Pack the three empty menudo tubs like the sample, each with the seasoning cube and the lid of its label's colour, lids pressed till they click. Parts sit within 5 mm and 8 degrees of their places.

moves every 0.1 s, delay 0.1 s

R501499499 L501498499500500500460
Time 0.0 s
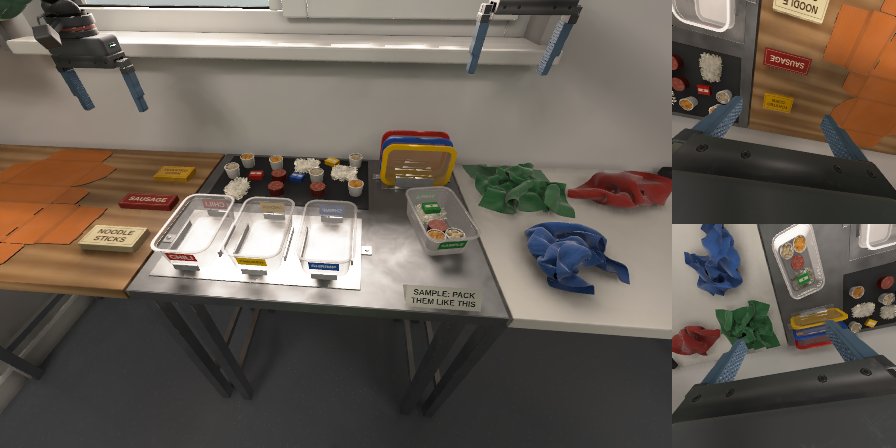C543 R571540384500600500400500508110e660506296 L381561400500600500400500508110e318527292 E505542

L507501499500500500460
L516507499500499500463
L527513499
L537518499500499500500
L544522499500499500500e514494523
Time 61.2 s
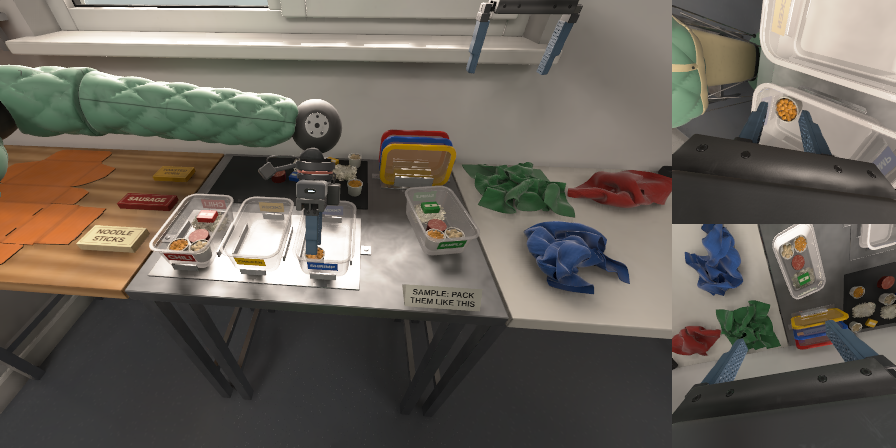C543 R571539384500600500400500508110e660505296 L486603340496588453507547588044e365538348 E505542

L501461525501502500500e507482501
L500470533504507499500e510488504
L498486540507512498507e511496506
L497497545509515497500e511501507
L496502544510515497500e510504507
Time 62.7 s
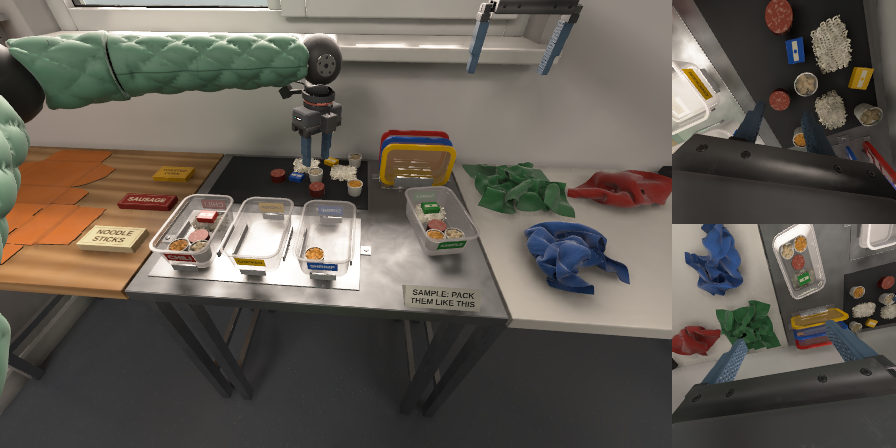C543 R571540384500600500400500508110e660505296 L484594404492600499570506571051e374533352 E505542

L497523523506508498500e504516505
L498521510
L498513501
L499504499
hold
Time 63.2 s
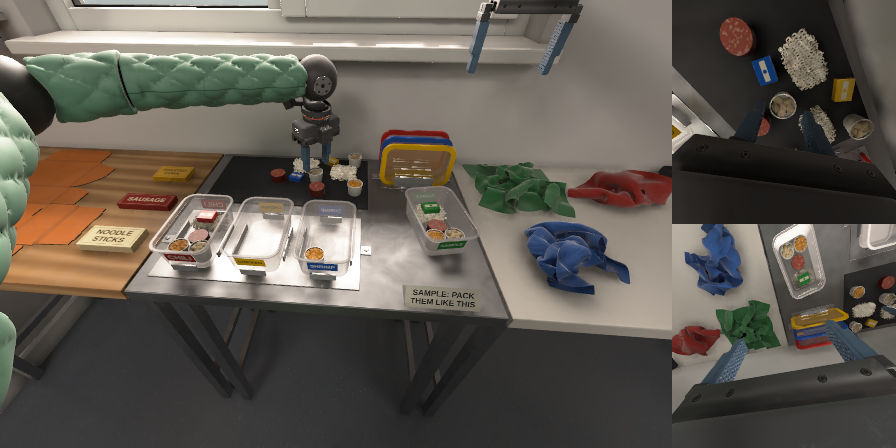C543 R571540383500600500400500508110e660505295 L484604413494600506576500565051e374539353 E505542

hold
L498505499500500500497
L496511499
L496514500
L498511500
L499506499
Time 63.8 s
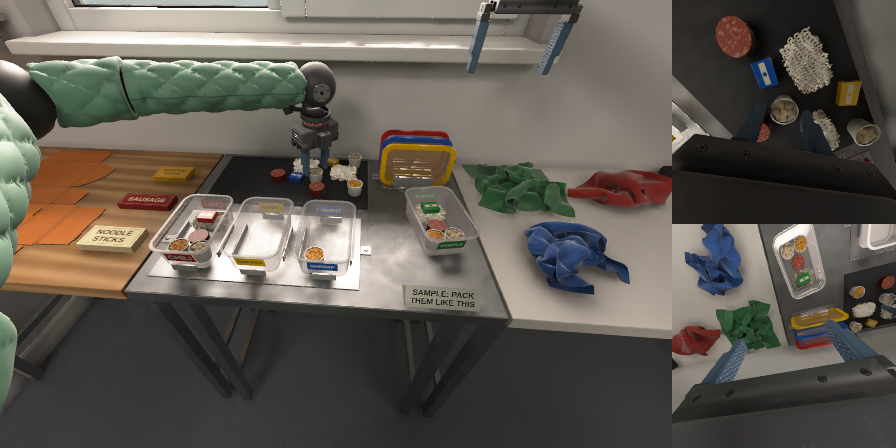C543 R571540384500600500400500508110e660505296 L483608413494600506576500565048e373541353 E505542

L499501499
hold
L499498499500500500497
hold
hold
L500499499501500500497
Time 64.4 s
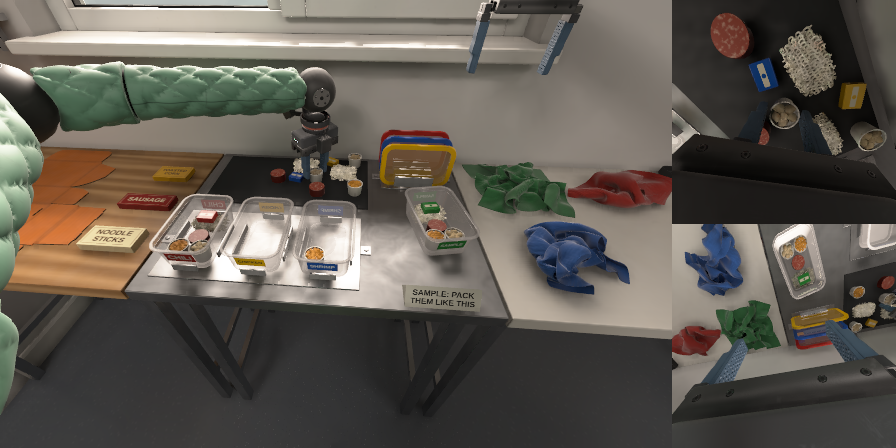C543 R571540384500600500400500508110e660505295 L483610413494600506576500565045e373542353 E505542

hold
L499499499500500500497
hold
L499498499500500500497
hold
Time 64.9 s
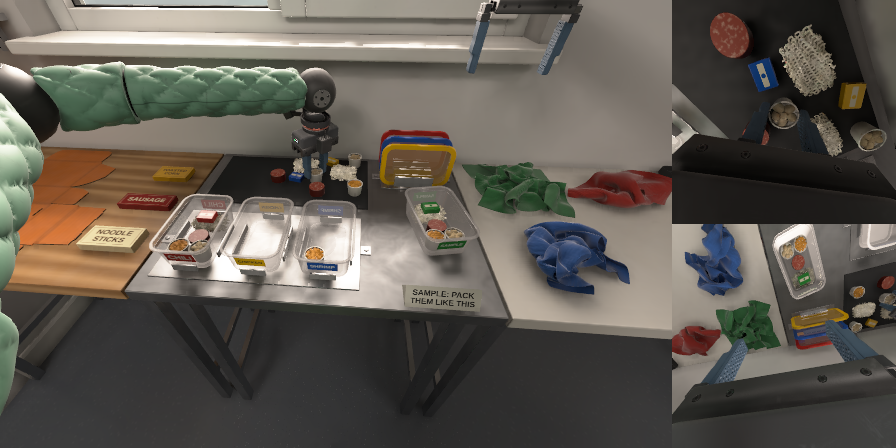C543 R571540384500600500400500508110e660505296 L483610413494600507576500565039e373542353 E505542

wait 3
L500492499
L500483498
L501473497e505489501
L501466495
L503461486500497500500
